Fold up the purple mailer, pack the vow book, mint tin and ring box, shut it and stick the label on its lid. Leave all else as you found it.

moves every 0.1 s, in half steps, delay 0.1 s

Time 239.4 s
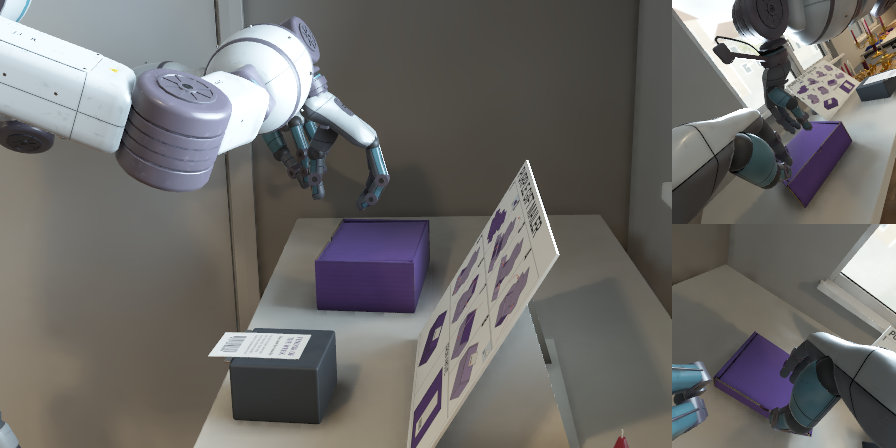C515 R497591636483599503597517485055t521521653i530595655m506596654e450544527 L482591666532591473430542558000t521448653i530433655m506437654e341570727

Rt500477501i494523501m501466466
Rt501476499i493527497m502468450
Rt500479497m502484457
Rm501495480
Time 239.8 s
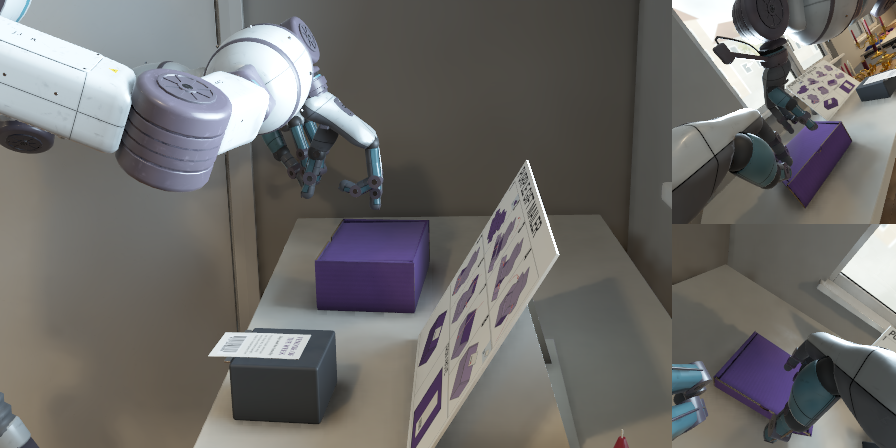C515 R497591636483599503597517485072t521498655i524621656m507560619e450544527 L482591666532591473430542558000t521448653i530433655m506437654e341570727

Rm500498492
Rm500499496
hold
B496495500
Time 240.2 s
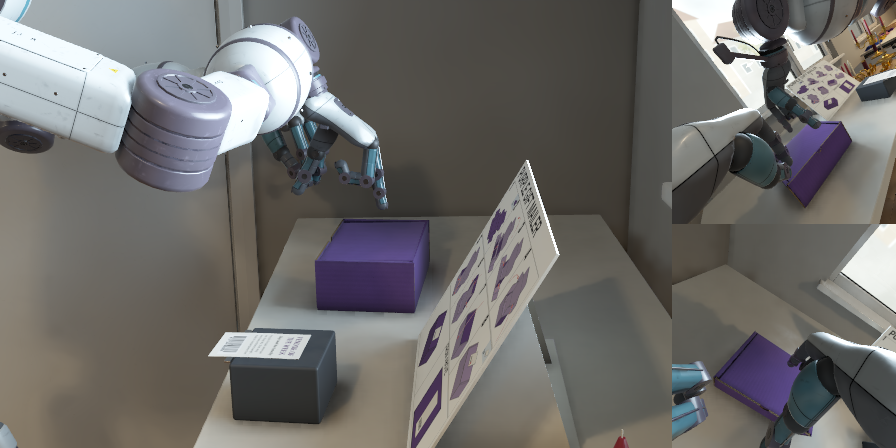C515 R497591636483599503597517485085t521486652i522628653m508554595e450544527 L482591666532591473430542558000t521448653i530433655m506437654e341570727

B491486500
B486479501
B483475501
R495496495500500500500 B483475501
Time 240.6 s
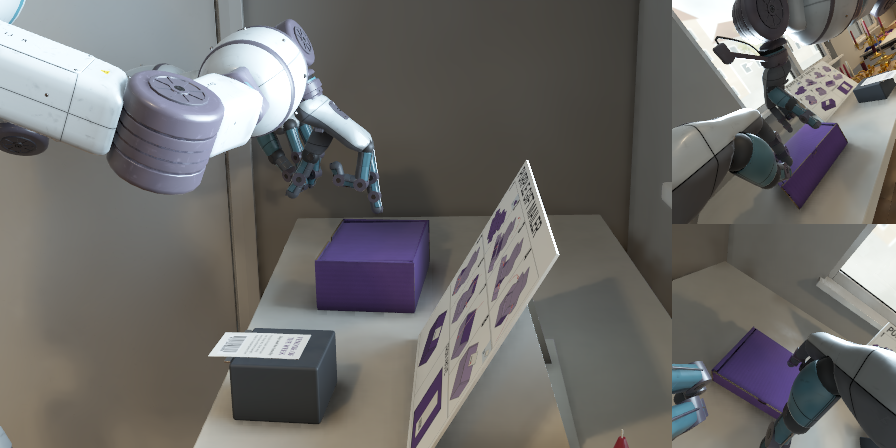C515 R494592633483599503597517485085t521486652i522628653m508554593e447544523 L478592663532591473430542558000t521448653i530433655m506437654e337570723

B487481500
B494491500
hold
hold
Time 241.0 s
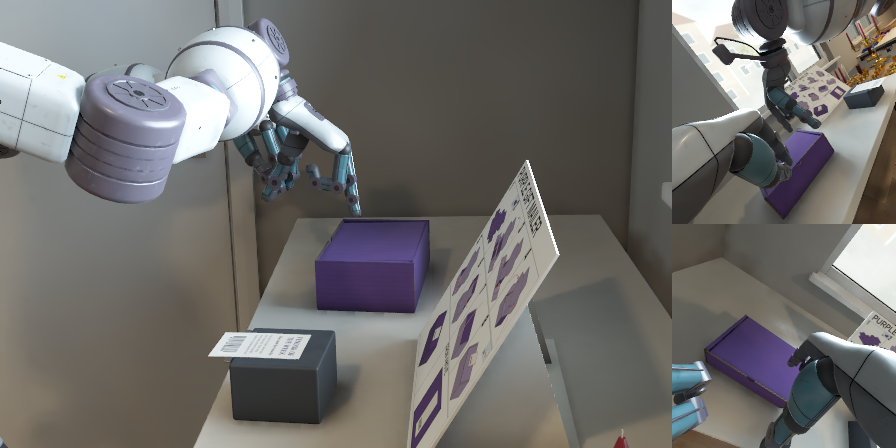C515 R486590624484599503597517485085t521486652i522628653m508554593e440544515 L470590654533591474430542558000t521448653i530433655m506437654e330570716

hold
hold
hold
L498498498
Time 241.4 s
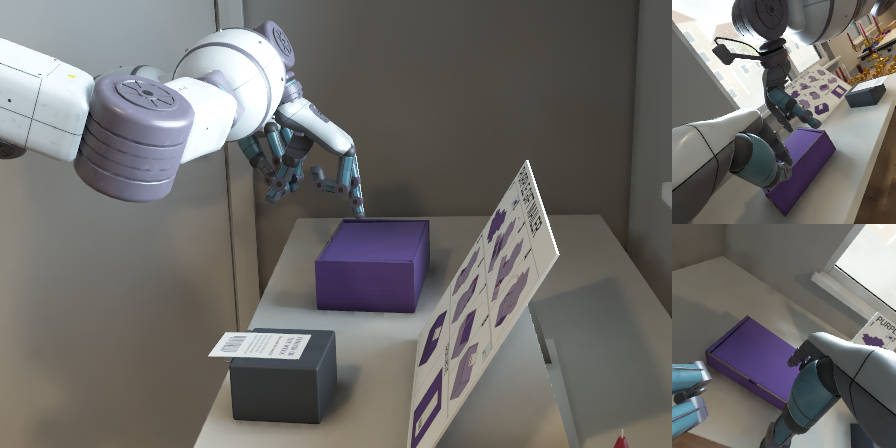C515 R487592625483598502597517485085t521486652i522628653m508554593e441544516 L472592655532591473430542557000t521448653i530433655m506437654e330570716

hold
hold
hold
R487500478501500494500t500501500i499499500 L508498503500502502500
